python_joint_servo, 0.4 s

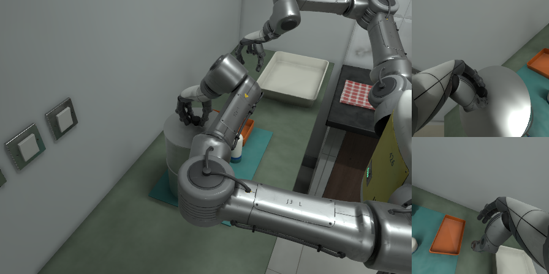R joints 43 104 -28 112 -101 74 -126, 524 -465 1191, 0 0 -100, 91 -41 0, 56, tips 13 15 134, 26 87 135, 6 87 135, -10 44 72. L joints 90 25 -70 104 57 -86 80, 623 -138 1159, 0 0 -100, -96 30 0, 24, tips 15 -29 134, 25 -70 135, 6 -70 135, -11 -66 131. Torso joints 783. Base. Camera 371 621 1775, 21 -73 -65, -96 -28 1
right.servo_j([0.742, 1.809, -0.492, 1.946, -1.760, 1.287, -2.206])
right.gripper.move(0.056)
right.move_thumb(0.013, 0.015, 0.134)
right.move_index(0.026, 0.087, 0.135)
right.move_middle(0.006, 0.087, 0.135)
right.move_ring(-0.010, 0.044, 0.072)
left.servo_j([1.579, 0.430, -1.220, 1.809, 0.990, -1.496, 1.400])
left.gripper.move(0.024)
left.move_thumb(0.015, -0.029, 0.134)
left.move_index(0.025, -0.070, 0.135)
left.move_middle(0.006, -0.070, 0.135)
left.move_ring(-0.011, -0.066, 0.131)
torso.move(0.783)
base.move(0.000, 0.000, 0.000)

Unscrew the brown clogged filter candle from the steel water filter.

right.gripper.move(0.055)
right.move_thumb(0.013, 0.015, 0.133)
right.move_ring(-0.010, 0.044, 0.071)
left.servo_j([1.585, 0.432, -1.213, 1.808, 0.998, -1.500, 1.396])
left.gripper.move(0.008)
left.move_thumb(0.015, -0.043, 0.131)
left.move_index(0.024, -0.063, 0.133)
left.move_middle(0.006, -0.065, 0.134)
left.move_ring(-0.011, -0.065, 0.131)
